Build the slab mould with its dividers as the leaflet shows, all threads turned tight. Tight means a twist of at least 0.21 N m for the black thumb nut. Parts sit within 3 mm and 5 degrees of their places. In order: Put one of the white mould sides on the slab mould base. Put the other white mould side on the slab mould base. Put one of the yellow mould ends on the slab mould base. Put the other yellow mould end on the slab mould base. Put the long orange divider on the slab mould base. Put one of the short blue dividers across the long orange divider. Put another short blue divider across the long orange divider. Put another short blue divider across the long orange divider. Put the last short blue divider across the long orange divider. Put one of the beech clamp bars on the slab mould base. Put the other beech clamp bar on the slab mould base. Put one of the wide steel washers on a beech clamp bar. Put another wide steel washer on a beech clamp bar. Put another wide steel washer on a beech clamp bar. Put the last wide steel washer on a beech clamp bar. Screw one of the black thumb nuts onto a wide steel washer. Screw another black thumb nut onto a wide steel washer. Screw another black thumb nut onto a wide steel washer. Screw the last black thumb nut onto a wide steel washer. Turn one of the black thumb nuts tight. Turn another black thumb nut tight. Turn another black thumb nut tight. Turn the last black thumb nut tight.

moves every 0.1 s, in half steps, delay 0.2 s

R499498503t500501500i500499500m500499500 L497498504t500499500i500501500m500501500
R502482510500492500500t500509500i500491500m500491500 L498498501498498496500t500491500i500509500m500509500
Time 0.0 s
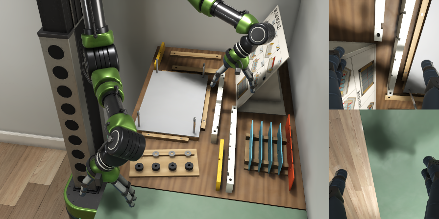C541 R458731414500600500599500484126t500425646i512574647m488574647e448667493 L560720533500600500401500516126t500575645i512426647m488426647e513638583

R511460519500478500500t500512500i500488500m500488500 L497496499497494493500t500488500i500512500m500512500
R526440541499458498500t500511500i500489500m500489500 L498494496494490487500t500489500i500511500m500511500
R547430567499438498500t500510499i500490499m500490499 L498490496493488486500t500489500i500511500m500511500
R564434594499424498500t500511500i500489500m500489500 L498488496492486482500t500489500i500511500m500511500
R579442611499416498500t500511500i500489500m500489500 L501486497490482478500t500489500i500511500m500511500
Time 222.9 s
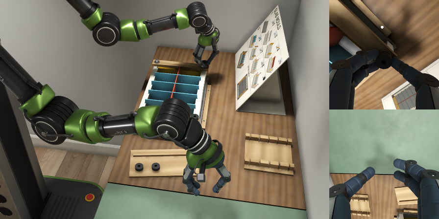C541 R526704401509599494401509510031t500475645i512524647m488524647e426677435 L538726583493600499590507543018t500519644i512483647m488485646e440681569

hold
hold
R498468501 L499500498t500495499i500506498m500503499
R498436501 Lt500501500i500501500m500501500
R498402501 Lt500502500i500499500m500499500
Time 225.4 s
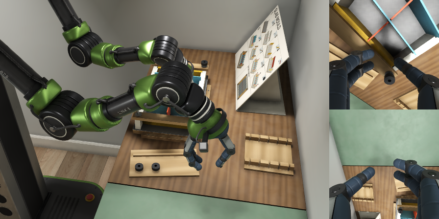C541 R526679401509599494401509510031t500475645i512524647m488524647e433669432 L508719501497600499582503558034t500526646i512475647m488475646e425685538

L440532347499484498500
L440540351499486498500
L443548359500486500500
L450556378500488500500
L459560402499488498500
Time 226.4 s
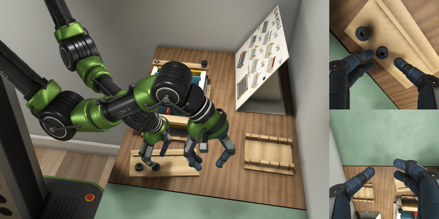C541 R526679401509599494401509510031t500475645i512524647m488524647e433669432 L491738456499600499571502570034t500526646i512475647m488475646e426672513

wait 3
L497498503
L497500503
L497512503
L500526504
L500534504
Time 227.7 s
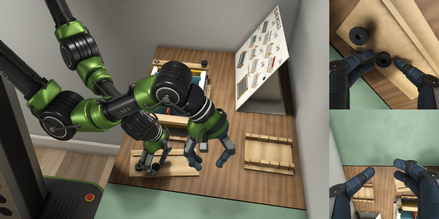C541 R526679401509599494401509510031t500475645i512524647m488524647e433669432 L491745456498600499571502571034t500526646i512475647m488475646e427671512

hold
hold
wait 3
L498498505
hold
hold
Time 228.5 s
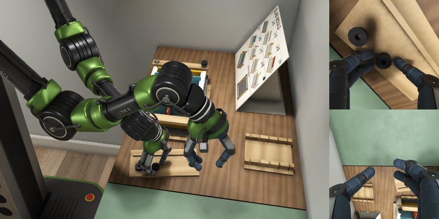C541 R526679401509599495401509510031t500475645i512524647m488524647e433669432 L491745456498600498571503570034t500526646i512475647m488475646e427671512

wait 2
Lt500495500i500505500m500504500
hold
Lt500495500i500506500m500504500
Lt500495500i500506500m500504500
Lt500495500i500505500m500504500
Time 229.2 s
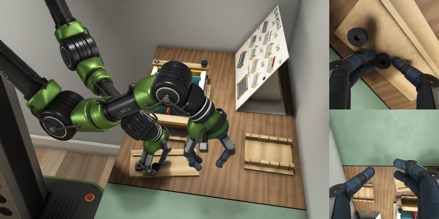C541 R526679401509599494401509510031t500475645i512524647m488524647e433669432 L491745457498600498571503570026t500522646i512479647m488478646e427672513

Lt500495500i500506500m500504500
Lt500500499i500500499m500504500
Lt500496499i500503499m500501500
Lt500492497i500506498m500504499
Lt500487496i500510497m500506498
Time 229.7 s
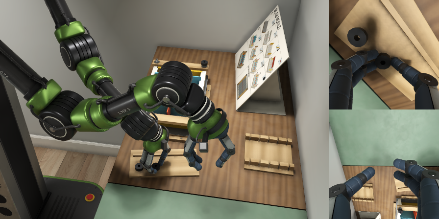C541 R526679401509599494401509510031t500475645i512524647m488524647e433669432 L491745457499600498571503570021t500520646i512482647m488482647e427672513

L499492503m500507497
L499478503i500510497m500508497
L499460507t500489496
L498444514
L496436530
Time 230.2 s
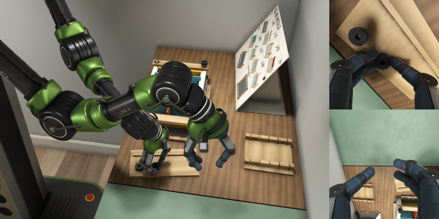C541 R526679401509599495401509510031t500475645i512524647m488524647e433669432 L491743456499600498571503570019t500518645i512482647m488481646e426672513

L496434548
L495434575
L495434604
L494438630500496500500
L494444653500492500500
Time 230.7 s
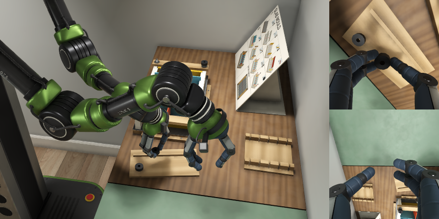C541 R526679401509599495401509510031t500475645i512524647m488524647e433669432 L491730467499600497571503570019t500518645i512482647m488481646e423680522

L493450666501486502500
L493458675501480502500
L494464677501476502500
L493470680501472502500
L493476680501470502500
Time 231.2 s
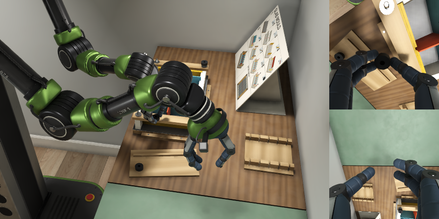C541 R526679401509599495401509510031t500475645i512524647m488524647e433669432 L490721495499600497565503576019t500518645i512482647m488481646e417688537

L494480681501466502500
L494484681500464500500
L494488681500462500500
L493492680500462500500
L495494679499460503500
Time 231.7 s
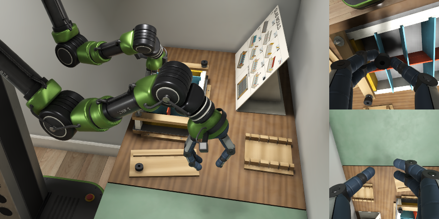C541 R526679401509599495401509510031t500475645i512524647m488524647e433669432 L489717531499600495547505588019t500518645i512482647m488481646e411694552

L496496681499458503500
L496500681498458501500
L495506674500458500500
L495510665500460500500
L496514643500464500500
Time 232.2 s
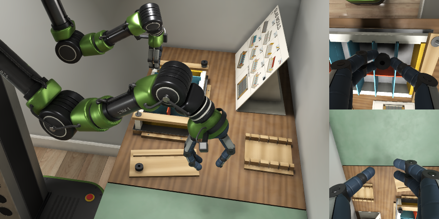C541 R526679401509599494401509510031t500475645i512524647m488524647e433669432 L488716566499600493521507597019t500518645i512482647m488481646e407695561

L497518618500470500500
L498518582502478499500
L498512547502488499500
hold
L498502505
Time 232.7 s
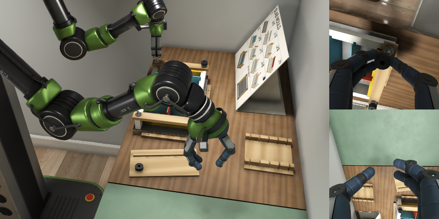C541 R526679401509599494401509510031t500475645i512524647m488524647e433669432 L488719591501600492500508600019t500518645i512482647m488481646e408695567

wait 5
L497498499
hold
hold
L497506499
L497514499501500502500
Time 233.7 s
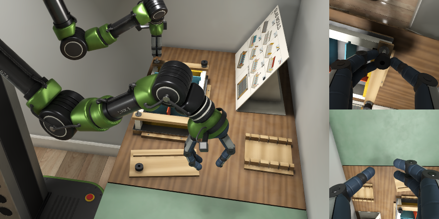C541 R526679401509599494401509510031t500475645i512524647m488524647e433669432 L488719592501600493499507600019t500518645i512482647m488481646e408695567

L497520499
L496522500
L496520500
L498520501
L498520501
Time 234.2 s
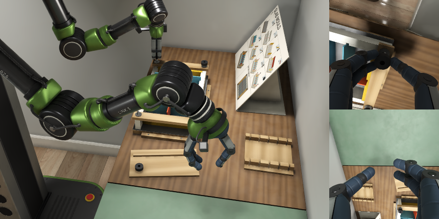C541 R526679401509599494401509510031t500475645i512524647m488524647e433669432 L487723592500600493499507600019t500518645i512482647m488481646e407695567

L498520501502506499500
L500518500500540500500t500490497i500511496m500509497
L500508500500580500500
L502502499500612500500
L502502499500628500500
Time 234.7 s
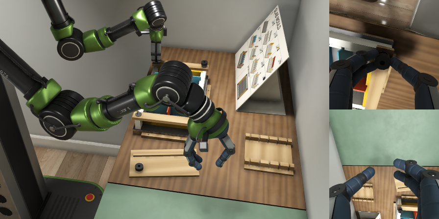C541 R526679401509599494401509510031t500475645i512524647m488524647e433669432 L487726592499600494508506599019t500518645i512482647m488482646e405696567

L501502497499632498500
L501502497501628497500
L500502500501592497500
L500502500501554497500
hold
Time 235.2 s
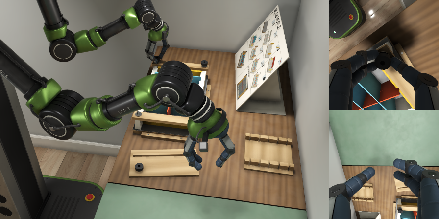C541 R526679401509599494401509510031t500475645i512524647m488524647e433669432 L488726592494600497584506555019t500518646i512482647m488482646e396697566

hold
hold
hold
R481508520501486502500t500499501i500501500m500501500 Lt500495499i500505499m500504499
R464520541502470504500 Lt500501500i500501500m500501500
R440544565502456504500t500499500 Lt500502500i500499500m500499500
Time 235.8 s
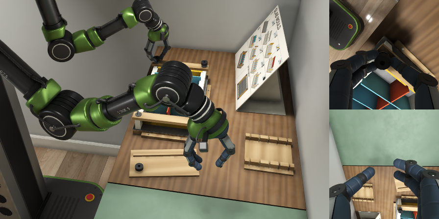C541 R526679401509599494401509510031t500475645i512524647m488524647e433669432 L488726592495600498588506547019t500518646i512482647m488482646e396697566

R424564584503450505500 L498500501t500503500i500498500m500497500
R414586595503446505500 L498490501t500504500i500496500m500496500
R408596602501446506500 L498476501t500505500i500495500m500494500
R407602603501446506500 L498462501m500497500
R406604601501446506500 L498456501
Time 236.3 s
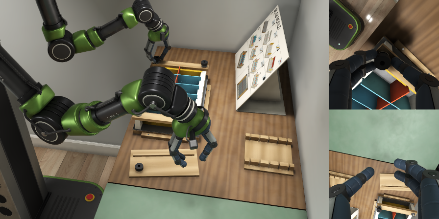C541 R513690415507600498402506479033t500474645i512525647m488525647e420682438 L488726592495600498588506546026t500522646i512479647m488479646e396697566

R408608600501448506500 L498466501i500499499
R409610599501448506500
R409612599501448506500 L497492499
R411612599499448507500
R416610594499450507500
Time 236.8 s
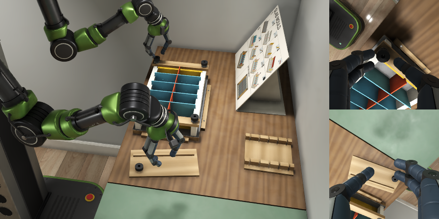C541 R497710434504600499414503449033t500474645i512525647m488525647e404691446 L488720592495600498588506546032t500525646i512476647m488476646e398697567

R422606585499452507500
R435598570500456504500
R450582554500464504500
R467556533499476503500
hold
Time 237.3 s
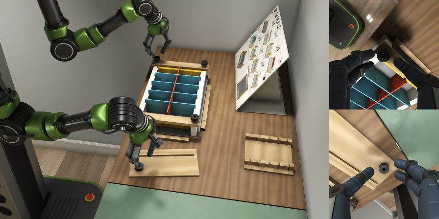C541 R480733453499600498439498421033t500474645i512525647m488525647e385696453 L488719592495600498588506546032t500525646i512476646m488476646e398697567

hold
hold
hold
hold
hold
hold
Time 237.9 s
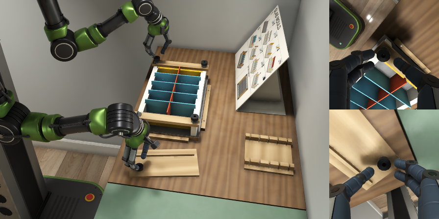C541 R477739456498600498445497416033t500474645i512525647m488525647e383697453 L488720592495600498588506546032t500525646i512476646m488476646e398697567

R499500498
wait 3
R499512498502498499500
R500526500
R500536500
R500536500
hold
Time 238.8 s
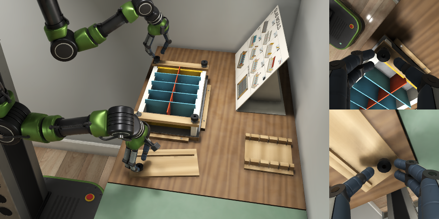C541 R477742456499600498446498416033t500474645i512525647m488525647e383697453 L488720592495600498588506546032t500525646i512476646m488476646e398697567

R497512499
R497504499
hold
hold
hold
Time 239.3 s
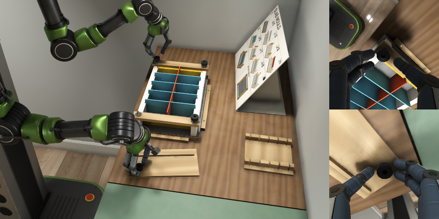C541 R477745456499600499446498416033t500474645i512525647m488525647e383697453 L488720592495600498588506546032t500525646i512476646m488476646e398697567

Rt500505500i500494500m500494500
hold
Ri500494500
Rt500505500i500494500m500494500
Rt500505500i500494500m500494500
Rt500502500i500494500m500494500
Rt500502499i500497499m500498499
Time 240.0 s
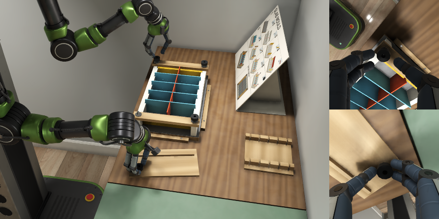C541 R477745456499600498446498416022t500479645i512519647m488519647e383697453 L488720592495600498588506546032t500525646i512476646m488476646e398697567

Rt500507497i500495497m500496497
Rt500512496i500493497m500493497
Rt500512496i500492497m500492497
R498488501
R497472503500498500500i500491497
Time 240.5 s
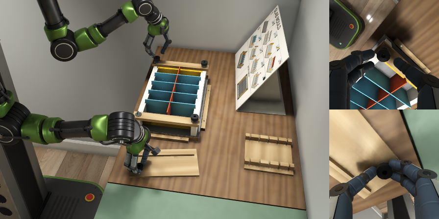C541 R477745456499600498446498416019t500481645i512517647m488517646e383697453 L488720592495600498588506546032t500525646i512476646m488476646e398697567

R496452520500488500500
R495438546498476501500
R493426580498462501500
R490420612496450502500
R488418636496442502500
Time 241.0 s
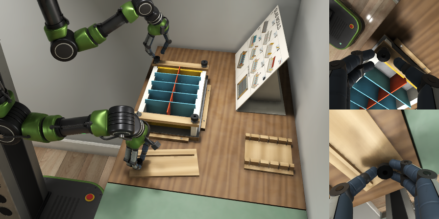C541 R477740458499600498450498413018t500482645i512517647m488517646e384697454 L488719592495600498588506546032t500525646i512476646m488476646e398697567

R486422650496438502500
R485428653498438501500
R485438648498438501500
R485454630498442501500
R488474607498450501500
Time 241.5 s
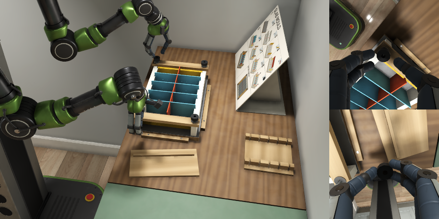C541 R475724484500600495486495401018t500482645i512517647m488517646e391695458 L488720592495600498588506546032t500525646i512476646m488476646e398697567

R491492575500464500500
R494498540500478500500
hold
hold
R497500499
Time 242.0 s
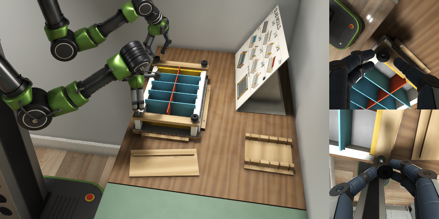C541 R473719504501600493517493402018t500482645i512517647m488517646e399693465 L488720592495600498588506546032t500525646i512476646m488476646e398697567

R497500499502500499500
hold
R497500499
R499508498
R499516498503500501500
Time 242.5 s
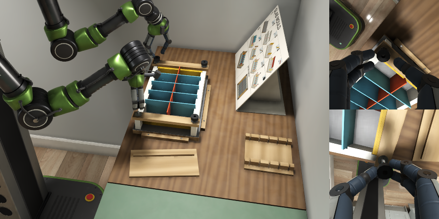C541 R473719505502600494519493402018t500482645i512517647m488517646e399693465 L488720592495600498588506546032t500525646i512476646m488476646e398697567

R499522498
R500524500503500501500
R500522500
R497522499
R497520499
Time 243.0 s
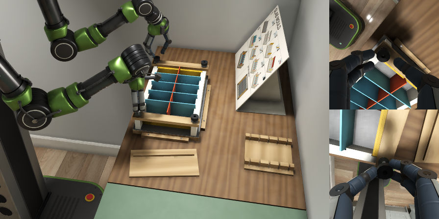C541 R473722505501600495519495402018t500482645i512517647m488517646e398693465 L488720592495600498588506546032t500525646i512476646m488476646e398697567

R497520499500506500500
R499514498500540500500
R499508498500580500500
R499502498500612500500
R499502498502628499500
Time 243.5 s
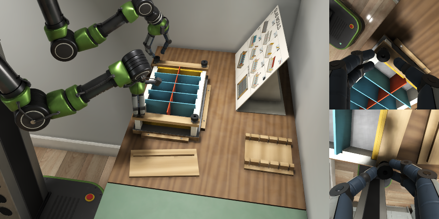C541 R474726505500600495509495401018t500482645i512517647m488517646e395694464 L488720592495600498588506546032t500525646i512476646m488476646e398697567

R499502498502632499500
R499502498502628499500
R499502498502594499500
R499502498501554497500
hold
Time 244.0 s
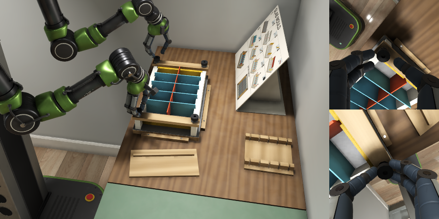C541 R474726505496600497432495427018t500482645i512517647m488517646e388696462 L488720592495600498588506546032t500525646i512476646m488476646e398697567

hold
hold
hold
R497502499t500504499i500495499m500496499 L507490486489486494500m500499500
Rt500499500i500499500m500499500 L514482474477470489500
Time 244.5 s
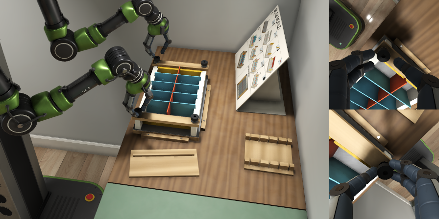C541 R474726505496600497421496438018t500482645i512517647m488517646e387696462 L488720592495600498588506546032t500525646i512476646m488476646e398697567

Rt500498500i500502500m500501500 L525474460465450481500
R497498499t500497500i500503500m500503500 L534470454456438476500
R497480499t500497500i500504500m500504500 L543466451448428473500
R499458498499498498500t500495500i500506500m500506500 L549460453441422472500
R508446488490486493500 L553456458438418471500
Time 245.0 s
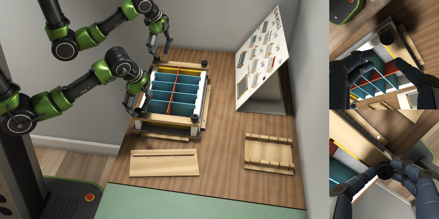C541 R474726505496600497421495438024t500479645i512520647m488520647e387696462 L494715584511596476571510570032t500525646i512476646m488475646e399697567

R518448476479470483500 L557450465437418470500
R532456463466450474500 L560448477436416470500
R544460457456436467500 L559444486436416472500
R552460456447426463500 L558444497435416473500
R558458460445422462500 L556442507435416473500
